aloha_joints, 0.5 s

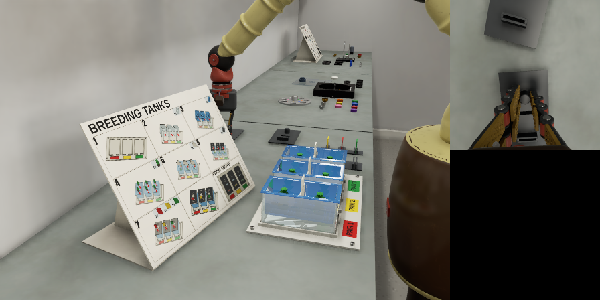R joints 17 42 27 65 0 47 58, 703 -204 30, -1 1 -100, -97 -25 1, 17. Torso joints 277. Base. Camera 315 1013 479, 28 -90 -34, -95 -30 -1
[0.296, 0.729, 0.470, 1.135, 0.004, 0.813, 1.017, 0.13, 0.277, 0.000, 0.000, 0.000]

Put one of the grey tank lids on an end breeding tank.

[0.294, 0.669, 0.478, 1.182, 0.005, 0.817, 1.019, 0.07, 0.277, 0.000, 0.000, 0.000]
